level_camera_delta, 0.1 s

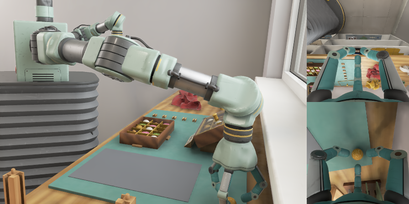R 188 352 569, 0 100 0, 47 0 -88, 44, tips 0 -30 133, 26 15 132, -26 15 133. L -194 153 1538, 0 100 0, -22 0 98, 15, tips 0 15 147, 14 -8 147, -13 -8 147. Base. Camera 384, 1 22 97, 100 -4 0

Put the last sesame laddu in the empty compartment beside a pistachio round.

R501506500500500500501t500500500i500501501m500500500 L500500500500500500501t500501500i499501500m501501500 B500500500
